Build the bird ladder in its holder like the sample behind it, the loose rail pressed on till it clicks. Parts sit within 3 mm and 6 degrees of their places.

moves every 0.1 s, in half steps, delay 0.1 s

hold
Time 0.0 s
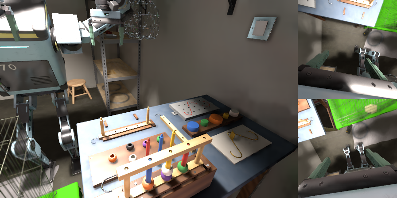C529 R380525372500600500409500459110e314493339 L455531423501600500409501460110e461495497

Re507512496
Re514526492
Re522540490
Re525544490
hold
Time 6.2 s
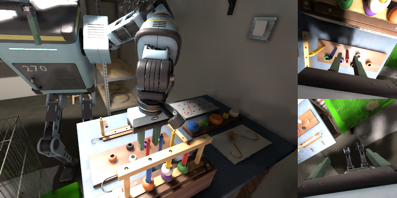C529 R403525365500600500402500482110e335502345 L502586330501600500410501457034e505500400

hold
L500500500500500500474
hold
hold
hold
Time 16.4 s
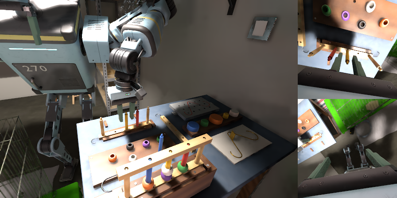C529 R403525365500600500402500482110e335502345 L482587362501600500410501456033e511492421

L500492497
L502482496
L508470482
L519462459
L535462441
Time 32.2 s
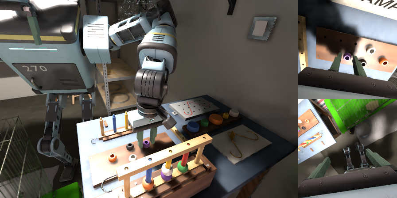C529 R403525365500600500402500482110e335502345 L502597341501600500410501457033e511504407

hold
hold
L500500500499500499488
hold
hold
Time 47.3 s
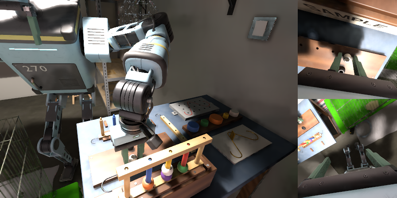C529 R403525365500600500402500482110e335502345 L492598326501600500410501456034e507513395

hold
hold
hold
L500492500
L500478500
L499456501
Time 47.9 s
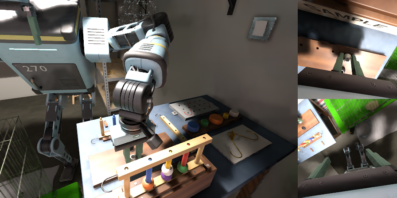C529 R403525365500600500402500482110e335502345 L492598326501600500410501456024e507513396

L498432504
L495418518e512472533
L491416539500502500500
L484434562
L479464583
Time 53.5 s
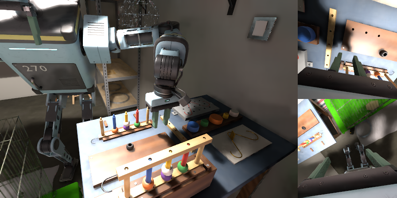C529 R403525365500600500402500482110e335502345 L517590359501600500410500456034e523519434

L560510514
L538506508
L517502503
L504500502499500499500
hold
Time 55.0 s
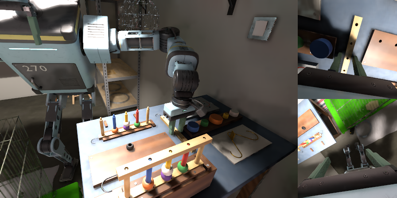C529 R403525365500600500402500482110e335502345 L531602363501600500410501456034e524525437

hold
L500500500500500500466
hold
hold
hold
hold
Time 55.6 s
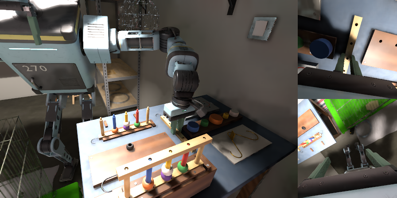C529 R403525365500600500402500482110e335502345 L531602363501600500410501456017e524525437

hold
L500490500
L500476500
L499454499500498500500
L500430500501494501500
L499424501501484501500
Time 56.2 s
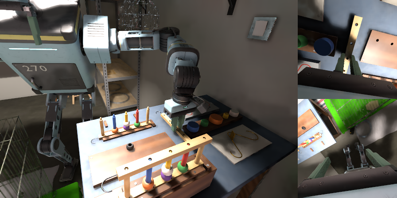C529 R403525365500600500402500482110e335502345 L531596363501600499410501456017e524524438

L497436500501472499500
L492448500501466499500
L486456500500462500500
L477464499500462500500
L470472501500462500500
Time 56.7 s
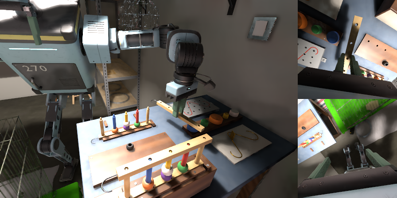C529 R403525365500600500402500482110e335502345 L529579363501600500425501434017e524521440

L463478499500462500500
L459488500500462500500
L458492499500462500500
L458498499500462503500
L456500500500462503500
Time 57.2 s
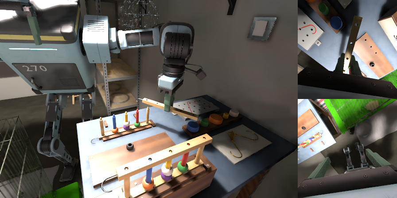C529 R403525365500600500402500482110e335502345 L519574363502600500453501412017e523519440

L456500500500462500500
L456500500500462500500
L456500500500462500500e499498490
L456500500500462500500e499496490
L458500499499462501500
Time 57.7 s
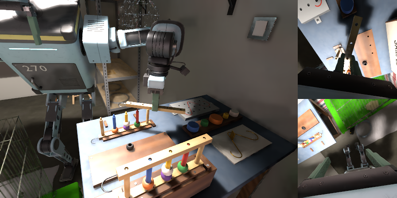C529 R403525365500600500402500482110e335502345 L508574363502600500484501401017e523518438

L458498499499462501500
L456500500500462500500
L455500499500462500500
L455500499501462501500
L450502500500466503500
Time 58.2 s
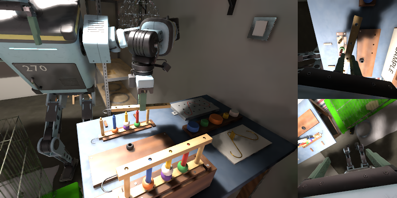C529 R403525365500600500402500482110e335501345 L495574362502600500523500403017e522514434

L442506500499472501500
L448508500500482500500
L467510501
L487508501
L497504500
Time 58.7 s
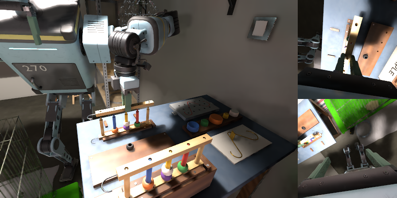C529 R403525365500600500402500482110e335501345 L482576362502600500543500410017e520508428

hold
hold
L500504500
L501508501
L501510501501498499500
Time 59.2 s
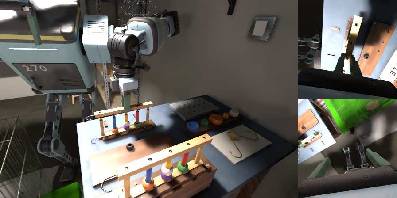C529 R403525365500600500402500482110e335501345 L482577362501600500543500410017e519508428

L500510500
L500510500500500500500
L500510500
L500512500
L500512500
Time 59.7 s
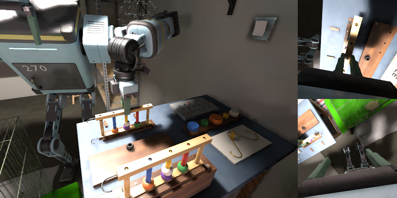C529 R403525365500600500402500482110e335501345 L482580362501600501544500410017e519509427

L500514500
L500518500
L500522500
L500524500
hold
hold
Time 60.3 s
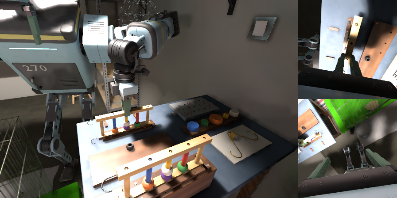C529 R402525365500600500402500482110e335501345 L482581362502600500544499410017e519509427

L500514500
L500506500
L500504500
hold
hold
L500500500
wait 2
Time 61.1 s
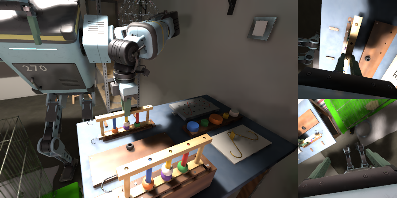C529 R403525365500600500402500482110e335501345 L482581362502600500544500410017e519509427

hold
L500500500500500500528
L500502500
L499504501
hold
hold
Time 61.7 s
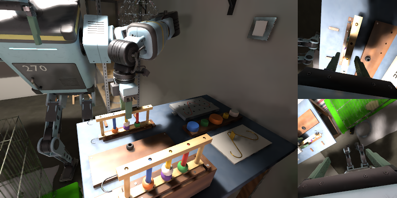C529 R403525365500600500402500482110e335501345 L482582362502600500544500410045e519509427

hold
L500496500
L500486500
L500470500
L500450500
L496434510
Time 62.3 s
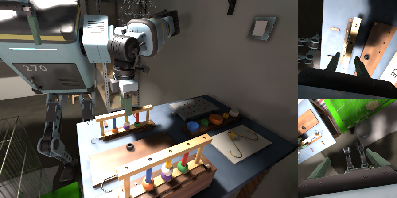C529 R403525365500600500402500482110e335501345 L482577362502600500544500410045e519508428

L485428531
L476432550
L473444559
L475458555
L481474541
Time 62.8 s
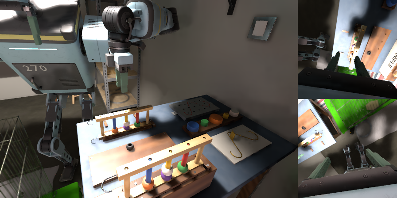C529 R403525365500600500402500482110e335501345 L478561372502600500544499410045e520506436

L488486525
L494494511
hold
L500500500
hold
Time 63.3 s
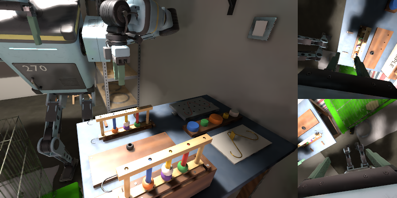C529 R403525365500600500402500482110e335501345 L474557378502600500544500410045e520507439

hold
hold
hold
hold
hold
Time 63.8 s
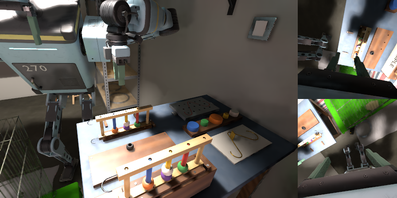C529 R403525365500600500402500482110e335501345 L475557378501600500544500410045e520507439

done
